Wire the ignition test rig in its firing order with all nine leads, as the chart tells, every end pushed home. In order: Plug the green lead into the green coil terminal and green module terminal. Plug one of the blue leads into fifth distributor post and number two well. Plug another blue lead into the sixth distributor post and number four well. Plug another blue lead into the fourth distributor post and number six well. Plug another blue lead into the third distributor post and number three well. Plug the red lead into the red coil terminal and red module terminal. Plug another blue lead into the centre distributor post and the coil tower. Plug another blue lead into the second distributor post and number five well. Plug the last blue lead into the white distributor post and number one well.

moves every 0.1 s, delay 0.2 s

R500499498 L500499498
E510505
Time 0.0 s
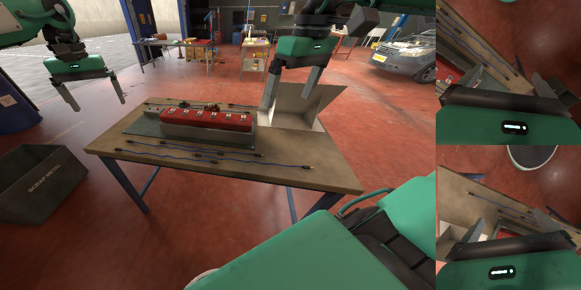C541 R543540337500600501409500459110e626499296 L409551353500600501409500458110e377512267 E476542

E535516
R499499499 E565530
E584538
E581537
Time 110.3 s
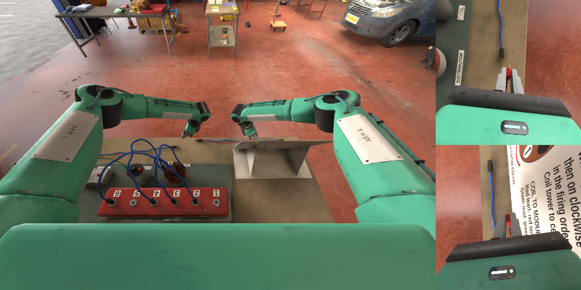C552 R557662383557582493508485401010e584569332 L448656385444583502507502600010e416565332 E500553

B502566500
B502568500
B501568499
B501566499
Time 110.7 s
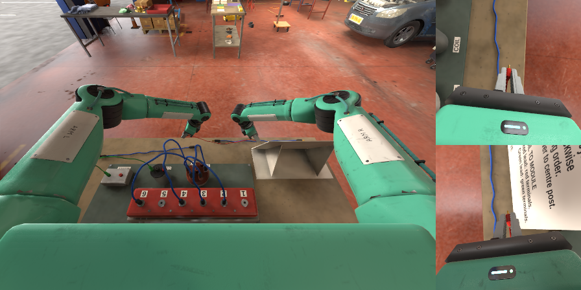C552 R557662383557582493508486401010e585569332 L449656385444583503507502600010e416565332 E500553

B502563500
B502558500
B501554500
B501547500
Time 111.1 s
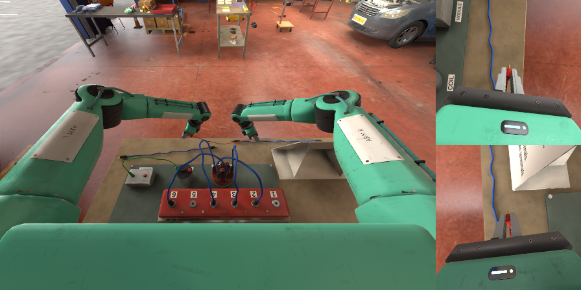C552 R558661383557582493508486401010e586569332 L449656385444583503507502600010e417565332 E500553

B501540500
B500532500
B500522500
B501513500
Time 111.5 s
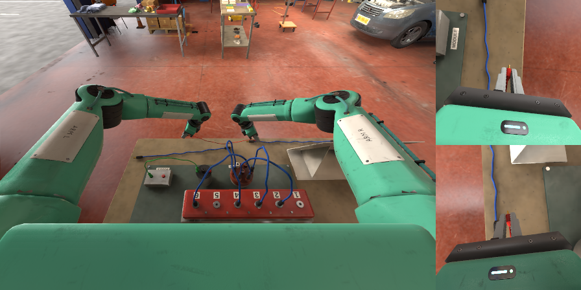C552 R558661383557582493508485401010e586569332 L449656385444583503507502600010e417565332 E500553

hold
hold
hold
hold
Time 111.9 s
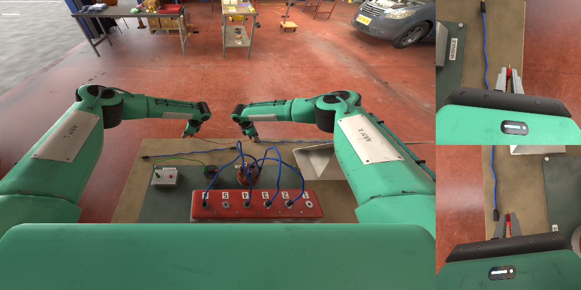C552 R558661383557582493508485401010e586569332 L449656385444583502507502600010e417565332 E500553

hold
hold
hold
hold
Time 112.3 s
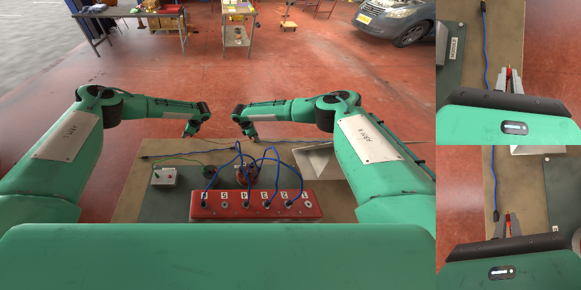C552 R557661383557582493508485401010e585569332 L449656385444583503507502600010e416565332 E500553

hold
R492493493500498507500 L498483497498504493500
R482487487500495515500 L496468495496507485500
R473482482499494520500 L493458493495509480500
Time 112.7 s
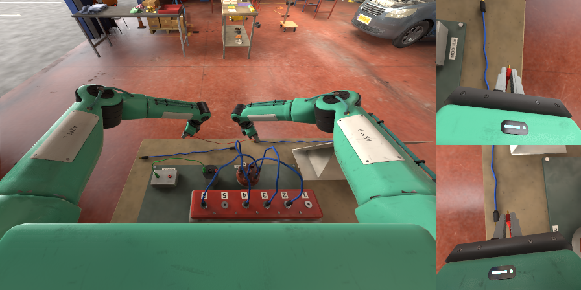C552 R557662383557582493508485401010e585569332 L449656385444583502507502600010e416565332 E500553

R467481479498493522500 L492456489494511479500e451478483
R463480477497492522500 L491456487493512479500
R461480474496491522500 L490457486493513479500
R459480471495491522500e518501492 L488458486493514479500
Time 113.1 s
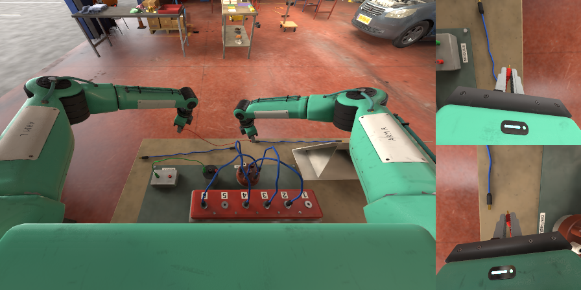C552 R546656376533594496521488403010e597564329 L446640382468595503522505597010e396555326 E500553

R458479469494490522500e513503494 L486457488492514479500
R458480466493490521500e510508494 L484459491492514480500e472496478
R459481464493489521500e509511495 L482465491492515481500e476499482
R462483463492489520500e506513495 L485480483492516482500e481507482
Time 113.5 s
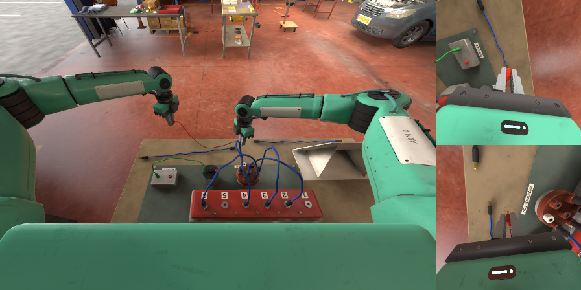C552 R526645363499600490541492409010e607564325 L441619376503600494546504589010e374550312 E500553

R465485462491489519500e504516496 L489497472490517482500e482514484
R470488464492490517500e503516496 L495517460489515485500e484520485
R476490467493491515500e502516496 L501533451490513488500e486524485
R483493472493492512500e501515497 L505541448491512491500e490524486
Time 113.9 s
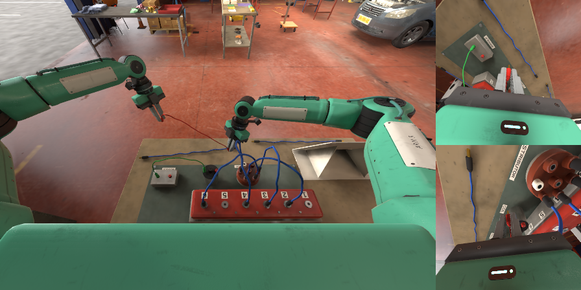C552 R512639349476595478555495417010e609568324 L435612369524595480565499576010e367552305 E500553

R487496476494493510500 L507544449491510493500e493524490
R490499480495495508500 L508545452491509494500e496523493
R492501483495495507500 L509544455492508495500
R494505486496496507500 L507541462493507496500
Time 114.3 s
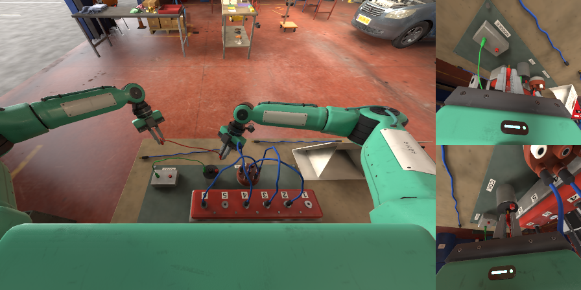C552 R503636337462586466566499425010e610574322 L436630348532587462577499563010e361563299 E500553

R495507489497497506500 L506536470495506497500
R497510492497497504500 L504530479496504498500
R498512494497498503500 L503524486496503498500
R500508497498499502500 L502513493e506506505
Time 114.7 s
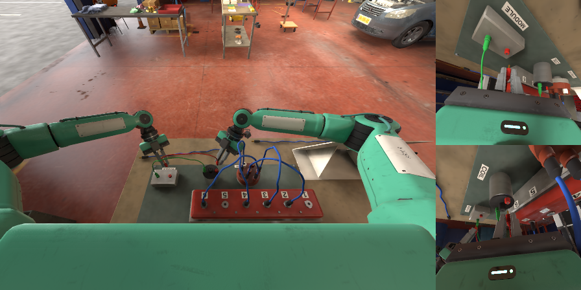C552 R500638331457580458570501429010e610580321 L440648331533580449584500554010e361572297 E500553

hold
hold
R500499498501500500500
hold
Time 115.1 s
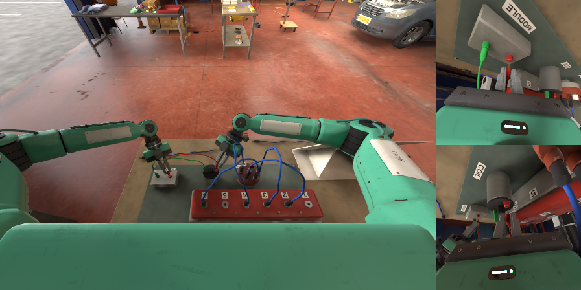C552 R499642329455577454572501431010e609584320 L440655328533577446585500552010e362575297 E500553

hold
hold
hold
R501499499
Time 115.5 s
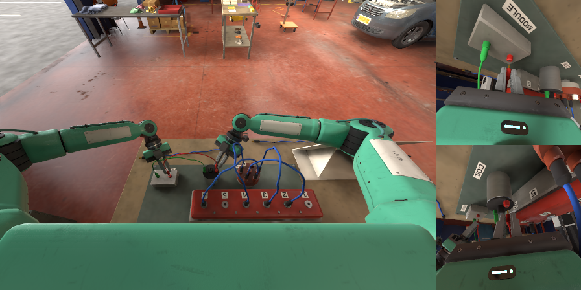C552 R499642329455577455572501431010e609584320 L440655328533577446585500552010e362575297 E500553

L501498499
hold
hold
hold
R501503499 L500503499
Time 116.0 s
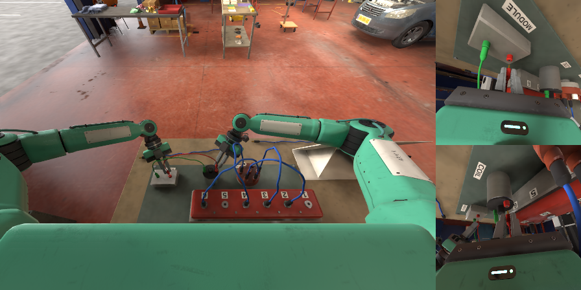C552 R499642329455577455572501431010e609584320 L440655328533577446585500552010e362575297 E500553

R501508499499500500500 L500507499
R501509499 L500508499
R501507500 L501507499
R501506499 L501506499
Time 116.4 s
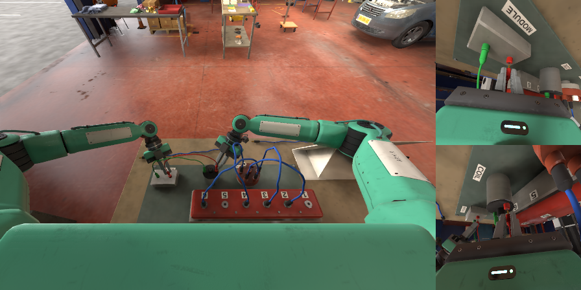C552 R499644329455577454572500431010e609585320 L440657328533577446585500552010e362576298 E500553

R500506499 L501505499
hold
R501503499
hold
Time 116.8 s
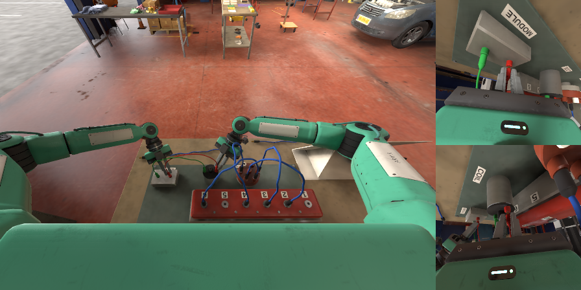C552 R499646330455576454572500431010e608586320 L440659328533577446585500552010e363577298 E500553

hold
R501505499e498499501 L501504499
R501507498 L501507499
R500509498 L501509499501500500500
R500510498 L501509499
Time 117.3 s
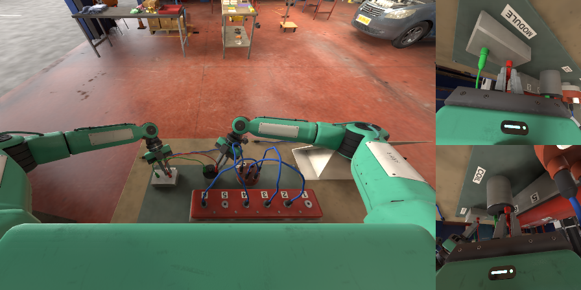C552 R499647330455576454572501431010e608586320 L440659328533577445585500552010e363578299 E500553

L501506499
R501506499
hold
hold
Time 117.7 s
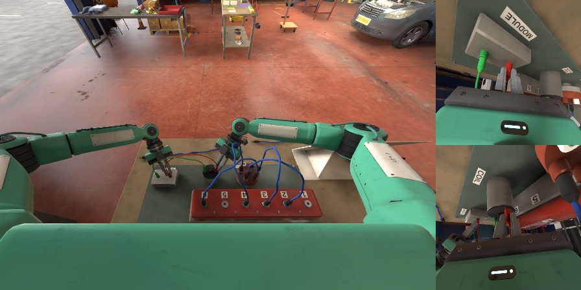C552 R499648330455576454572501431010e608587320 L440661329533577445585500552010e363579299 E500553

R501503499 L501502499
R501499499 L501499499
hold
L501498499
hold
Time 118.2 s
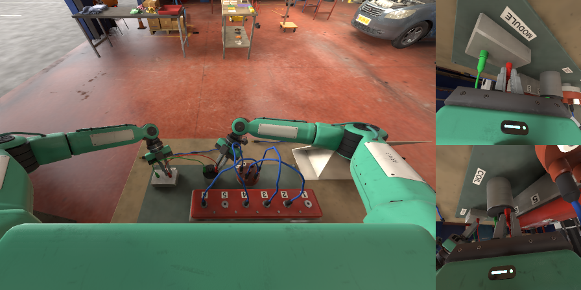C552 R499648330455576454572500431010e608587320 L440660328533577445585500552010e363578298 E500553

hold
R501499499501500500510 L501498499500500500510
R501499499500500500507 L501498499500500500507
hold
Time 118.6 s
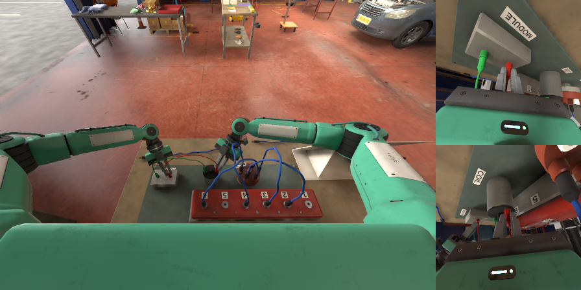C552 R499648329455577454572500431010e608587320 L440660328533577446585500552010e363578298 E500553

hold
R505493503501500500500 L497493504
R512481510 L492481512
R517475519503502497500 L487468516504497503500
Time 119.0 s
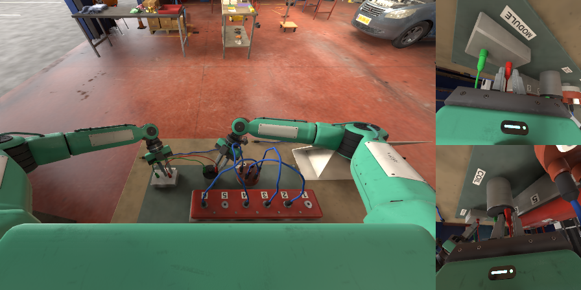C552 R499648329455577454572500431017e608587320 L440660328533577446585500552017e363578298 E500553

R519478527507505492500e505473506 L481458515509493507500e485471489
R517486531510507488500e499470509 L478457511512490511500
R514494531511507485500 L478463508514488513500
R512501530512508483500 L478474509515487514500
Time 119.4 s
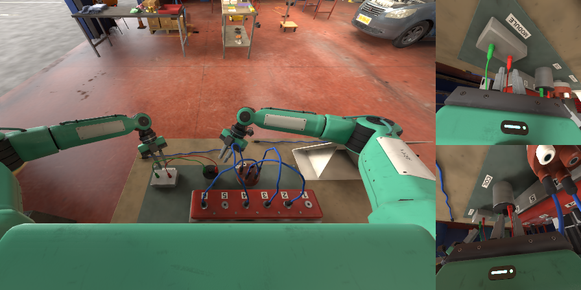C552 R505639338458582460569500428017e611578320 L434647334532582453583501556017e358570294 E500553

R511504530512509482500 L479483514514486516500
R510506528512508482500 L480492519513486516500
R510506527511508482500 L481500523512486517500
R509507526511508482500e473484513 L481506524511485517500
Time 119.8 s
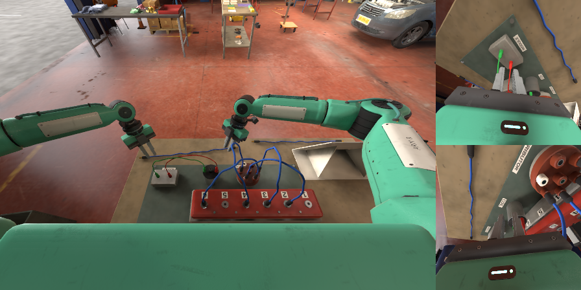C552 R511638352477595480559497420017e607568325 L424635339519596478569503572017e352560287 E500553

R509508524510508481500e469486513 L482510524511485517500
R509508521510508481500e468489512 L483513522510485518500
R508510519510508481500 L483514519509485519500
R508511517509508481500 L484514516508485519500e517502523
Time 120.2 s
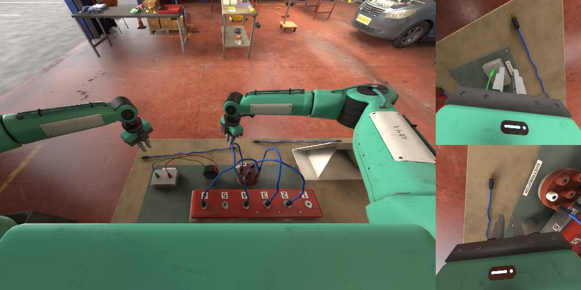C552 R515642364503600497548496412017e596562330 L415638350497600496549505587017e353559289 E500553

R507511515508508481500 L485513513508486519500
R507513513508508481527 L485514510507486520527
R506515511508508481500 L485516508506485521500
R506515510507508481500 L485516506505486520500
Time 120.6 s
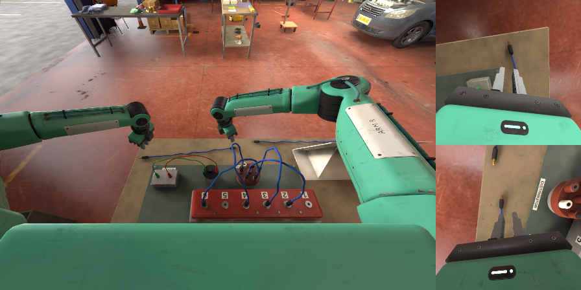C552 R518647372531595508535496406017e580559334 L408644358468595505527504596017e360560297 E500553

R506515508507508480500 L485517505504486520500
R506516505506508482500 L486519503503486519500
R506518503505507485500 L488520502502488517500
R507519502504505487500 L490521500501491514500
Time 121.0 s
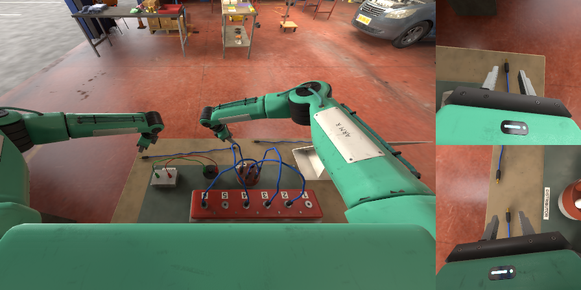C552 R520653377559580512522498402044e562565335 L400651361440580501503502600044e370565308 E500553

R507520500502504490500 L491521498500493510500
R506516499501502494500 L494516498500496506500e516513509
L498507499500499503500
hold
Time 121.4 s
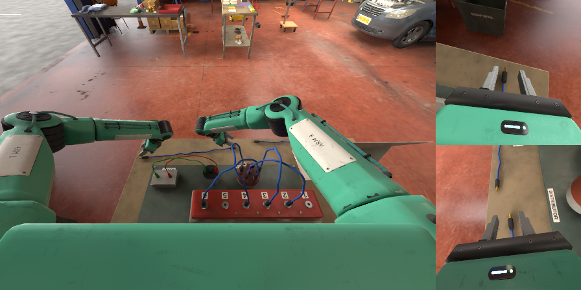C552 R523662379575566510513500401044e550575333 L395661362425566491488499599044e379573314 E500553

L501498498
hold
R500506499500500500477 L500505498500500500477
R500517500501499500500 L500516497
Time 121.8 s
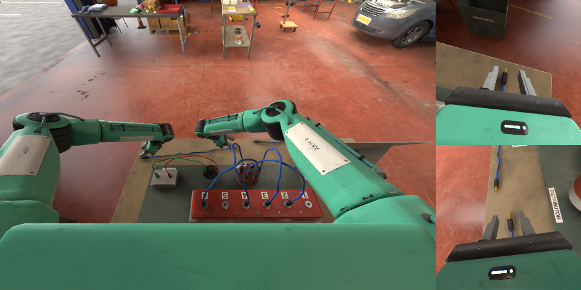C552 R524664379576564510513500401044e548577332 L394663362424564490487499599044e381574315 E500553

R500522499 L500522496
R500519499e488515494 L501519497
R500515499 L502514498
R501512499 L501511499
